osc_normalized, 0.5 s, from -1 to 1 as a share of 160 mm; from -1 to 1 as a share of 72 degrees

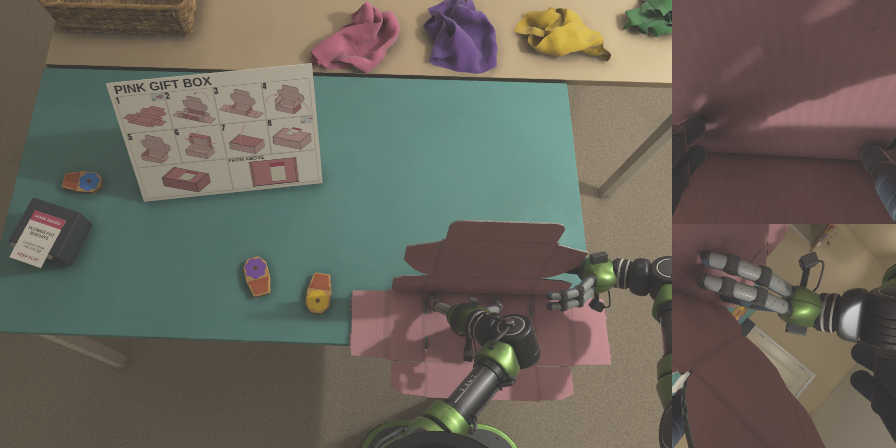R 470 -99 128, -23 97 -3, -71 -15 69, 100, tips 0 -59 145, 12 58 147, -12 58 147. L 450 35 21, 46 -9 -88, 12 99 -4, 118, tips 0 68 145, 12 -66 147, -12 -66 147. Base. Camera 131 296 1309, 36 2 -93, 4 -100 0

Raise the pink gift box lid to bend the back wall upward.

[-0.265, 0.007, -0.021, -0.201, -0.098, 0.013, -0.53, 0.000, -0.006, 0.001, 0.000, 0.000, 0.000, 0.000, 0.000, 0.000, -0.001, 0.002, 0.000, 0.000, 0.000, 0.000, -0.63, 0.000, -0.008, 0.001, 0.000, 0.000, 0.000, 0.000, 0.000, 0.000, 0.000, 0.000, 0.000]
